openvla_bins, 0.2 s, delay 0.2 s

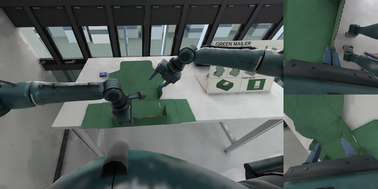R 77 -64 596, -49 43 76, 80 58 18, 64. L -46 122 524, 24 65 72, 7 73 -68, 3. Base. Head -10 46. Camera 516, 0 -69 -72

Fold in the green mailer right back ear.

128 125 126 78 120 164 199 128 128 127 128 128 128 0 128 128 128 128 128
